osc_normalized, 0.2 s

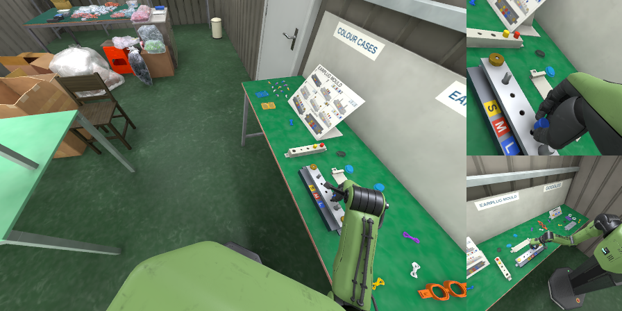R 482 -259 96, 0 0 -100, 92 -40 0, 10, tips 16 34 124, 23 60 125, 6 59 125, -10 43 56. Base. Camera 117 28 691, 54 23 -81, 39 -92 0

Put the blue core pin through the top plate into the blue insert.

[0.000, 0.001, -0.029, 0.000, 0.000, 0.000, 1.00, 0.000, 0.000, 0.000, 0.000, 0.000, 0.000, 0.000, 0.000, 0.000, 0.000, 0.000, 0.000, 0.000, 0.000, 0.000]
